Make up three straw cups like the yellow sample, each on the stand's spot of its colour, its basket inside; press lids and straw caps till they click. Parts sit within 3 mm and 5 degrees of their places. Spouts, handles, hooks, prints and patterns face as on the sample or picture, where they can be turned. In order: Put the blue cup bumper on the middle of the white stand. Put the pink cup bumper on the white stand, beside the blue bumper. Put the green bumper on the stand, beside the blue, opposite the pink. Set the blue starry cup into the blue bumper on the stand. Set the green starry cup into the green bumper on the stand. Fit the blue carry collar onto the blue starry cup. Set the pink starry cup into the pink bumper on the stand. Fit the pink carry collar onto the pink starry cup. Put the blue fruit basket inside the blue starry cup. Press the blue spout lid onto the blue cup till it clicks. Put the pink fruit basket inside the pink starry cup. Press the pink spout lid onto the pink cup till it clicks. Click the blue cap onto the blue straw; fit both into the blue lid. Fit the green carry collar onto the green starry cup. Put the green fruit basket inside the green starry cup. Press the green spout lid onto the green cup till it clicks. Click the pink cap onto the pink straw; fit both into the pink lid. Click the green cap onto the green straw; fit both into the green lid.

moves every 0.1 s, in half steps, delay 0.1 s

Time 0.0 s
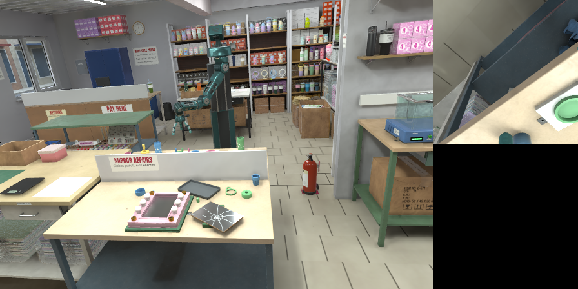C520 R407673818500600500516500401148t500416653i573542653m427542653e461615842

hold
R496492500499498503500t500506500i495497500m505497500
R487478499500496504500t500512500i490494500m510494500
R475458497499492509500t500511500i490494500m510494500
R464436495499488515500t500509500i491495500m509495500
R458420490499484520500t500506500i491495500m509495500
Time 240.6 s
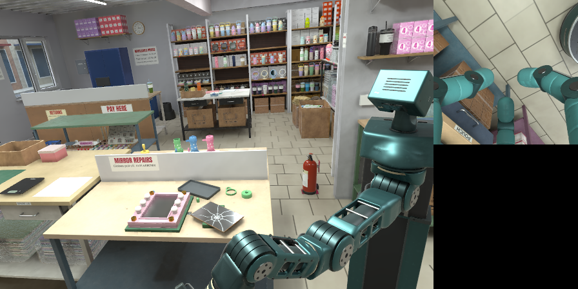C520 R481642334499600500596501529028t500477652i520511652m481511652e547614373

B566496430
B569495428
R498502501 B571495424
B573494423
B574494422
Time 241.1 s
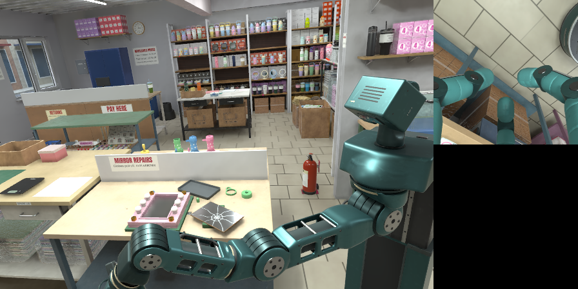C520 R435642351499600500600501503028t500477652i520511652m480511652e508614371

B575494421
B577494421
R499500503 B577494419
B578493418
B577493418
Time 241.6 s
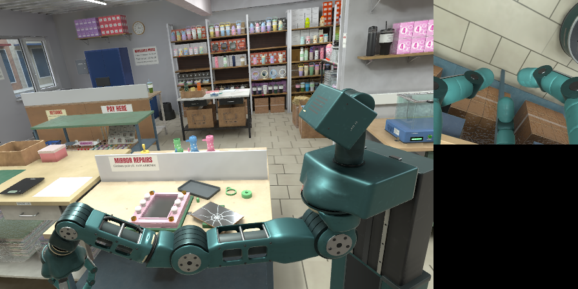C520 R389642383499600501596501473028t500477652i520511652m480511652e465614381

B577493419
B577494421
B576494422
B575494422
B573494422
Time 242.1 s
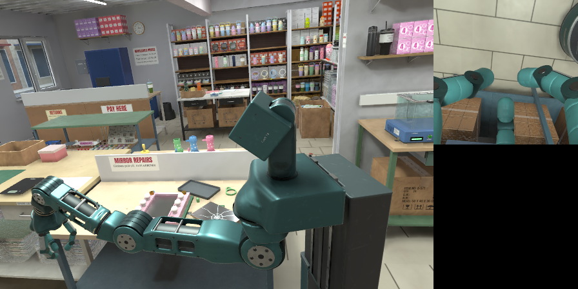C520 R354642428499600501584501446028t500477652i520511652m480511652e427614404

B572494426
B570494428
B568495432
B565495435
B562496438
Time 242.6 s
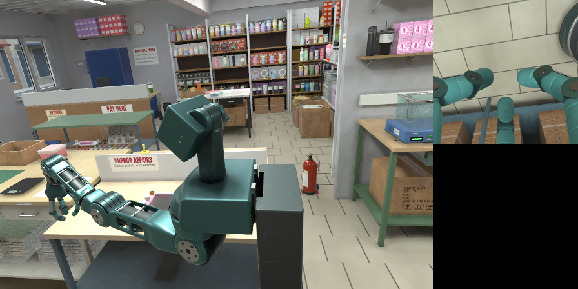C520 R337642479500600501565501424028t500477652i520511652m480511652e399614435

R502498499 B560496440
B557497445
B553497448
B549497452
B545498456
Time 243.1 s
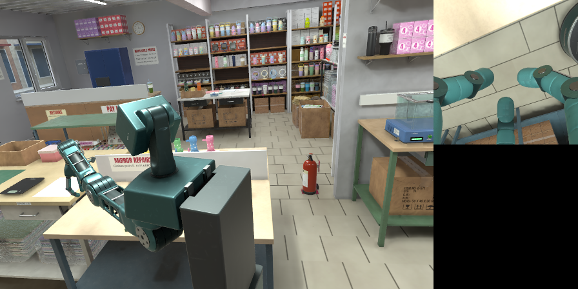C520 R332642523500600501546501411028t500477652i520511652m480511652e383614465

B541498461
B537499465
B533499469
R499500498 B529499474
B525499478
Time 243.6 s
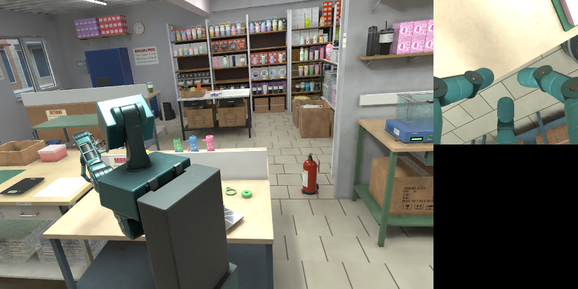C520 R335642553500600501531501405028t500477652i520511652m480511652e377614488

B520500484
R499498496 B514500489
B510500491
B505500494
hold
